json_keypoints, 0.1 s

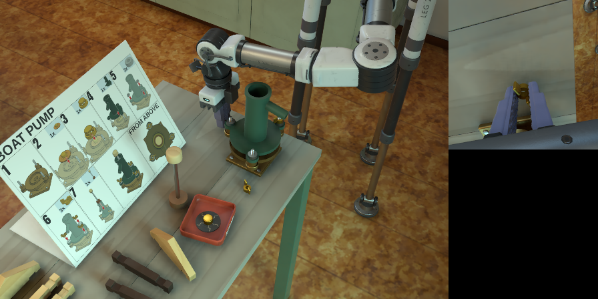R 584 -291 791, 4 12 -99, -96 28 -1, 16. Camera 1557 1 1787, -65 -19 -74, -29 96 0
{"arm": {"points": [578.8, -305.0, 910.3, 600.9, -295.5, 791.4, 566.5, -285.6, 791.2]}}

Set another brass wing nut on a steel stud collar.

{"arm": {"points": [585.9, -300.7, 967.4, 600.2, -288.7, 848.4, 580.9, -283.4, 848.3]}}
